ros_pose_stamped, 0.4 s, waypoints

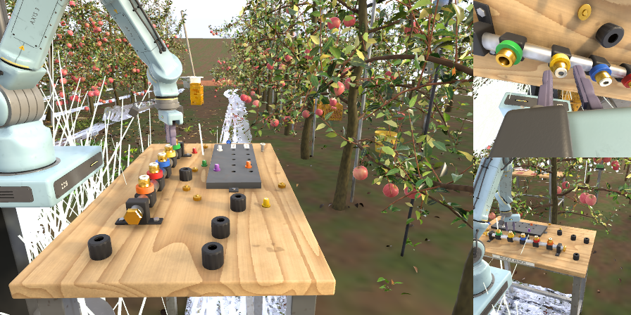R 451 62 944, 0 0 -100, 46 -89 0, 30. Camera 638 -800 1155, 1 95 -30, 100 -1 0
pose: {position: {x: 0.4513, y: 0.0619, z: 0.9440}, orientation: {x: 0.972, y: 0.236, z: 0.002, w: 0.000}}
gripper: {position: 0.0302}

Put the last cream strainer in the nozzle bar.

pose: {position: {x: 0.5717, y: 0.1400, z: 0.9422}, orientation: {x: 0.945, y: 0.328, z: 0.000, w: 0.000}}
